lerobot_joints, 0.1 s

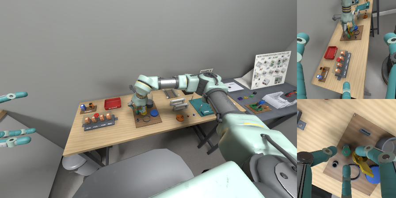R joints 82 32 -89 107 -140 91 -35, 537 -91 87, 30 14 -94, -6 -98 -17, 42, tips 0 -29 147, 25 14 147, -25 15 147. L joints 14 66 21 123 -84 89 -139, 378 277 323, 33 -85 -42, -91 -41 9, 142, tips 0 82 147, 71 -41 147, -71 -41 147. Torso joints 393. Base. Camera 103 -24 582, 68 -23 -70, -31 -95 0
{"right_j1.pos": 81.7, "right_j2.pos": 32.4, "right_j3.pos": -88.9, "right_j4.pos": 107.5, "right_j5.pos": -140.2, "right_j6.pos": 91.2, "right_j7.pos": -34.8, "right_grip.pos": 29, "right_thumb_x.pos": 0.0, "right_thumb_y.pos": -28.8, "right_thumb_z.pos": 147.0, "right_index_x.pos": 24.6, "right_index_y.pos": 14.0, "right_index_z.pos": 146.6, "right_middle_x.pos": -25.4, "right_middle_y.pos": 14.8, "right_middle_z.pos": 147.2, "left_j1.pos": 13.6, "left_j2.pos": 66.0, "left_j3.pos": 21.0, "left_j4.pos": 123.1, "left_j5.pos": -83.9, "left_j6.pos": 89.5, "left_j7.pos": -139.0, "left_grip.pos": 100, "left_thumb_x.pos": 0.0, "left_thumb_y.pos": 82.0, "left_thumb_z.pos": 146.6, "left_index_x.pos": 71.1, "left_index_y.pos": -41.1, "left_index_z.pos": 146.5, "left_middle_x.pos": -71.1, "left_middle_y.pos": -41.1, "left_middle_z.pos": 146.5, "t1.pos": 393.0, "forward.pos": 0.0, "left.pos": 0.0, "turn_left.pos": 0.0}

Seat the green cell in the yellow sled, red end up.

{"right_j1.pos": 81.4, "right_j2.pos": 32.3, "right_j3.pos": -89.2, "right_j4.pos": 107.7, "right_j5.pos": -141.1, "right_j6.pos": 91.1, "right_j7.pos": -34.3, "right_grip.pos": 30, "right_thumb_x.pos": 0.0, "right_thumb_y.pos": -29.5, "right_thumb_z.pos": 146.9, "right_index_x.pos": 25.3, "right_index_y.pos": 14.5, "right_index_z.pos": 146.6, "right_middle_x.pos": -25.4, "right_middle_y.pos": 14.8, "right_middle_z.pos": 147.3, "left_j1.pos": 13.6, "left_j2.pos": 66.0, "left_j3.pos": 21.0, "left_j4.pos": 123.1, "left_j5.pos": -83.9, "left_j6.pos": 89.5, "left_j7.pos": -139.0, "left_grip.pos": 100, "left_thumb_x.pos": 0.0, "left_thumb_y.pos": 82.0, "left_thumb_z.pos": 146.6, "left_index_x.pos": 71.1, "left_index_y.pos": -41.1, "left_index_z.pos": 146.5, "left_middle_x.pos": -71.1, "left_middle_y.pos": -41.1, "left_middle_z.pos": 146.5, "t1.pos": 393.0, "forward.pos": 0.0, "left.pos": -0.1, "turn_left.pos": 0.0}
